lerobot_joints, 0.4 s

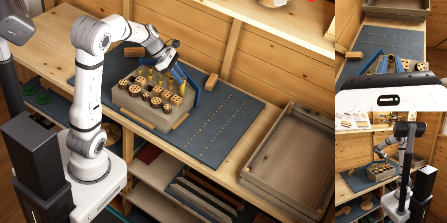R joints -7 4 121 -53 61 111, 490 -107 1070, 18 -68 -71, -96 -27 1, 19. Torso joints 441. Base. Camera -523 -658 2049, 60 36 -71, 58 -81 9
{"j1.pos": -6.6, "j2.pos": 4.0, "j3.pos": 120.7, "j4.pos": -53.2, "j5.pos": 60.7, "j6.pos": 110.6, "grip.pos": 18, "t1.pos": 440.9, "forward.pos": 0.0, "left.pos": 0.0, "turn_left.pos": 0.0}

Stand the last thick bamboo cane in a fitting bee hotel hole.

{"j1.pos": -6.7, "j2.pos": 8.9, "j3.pos": 125.3, "j4.pos": -58.0, "j5.pos": 55.5, "j6.pos": 119.6, "grip.pos": 0, "t1.pos": 440.9, "forward.pos": -0.2, "left.pos": 0.0, "turn_left.pos": 0.0}
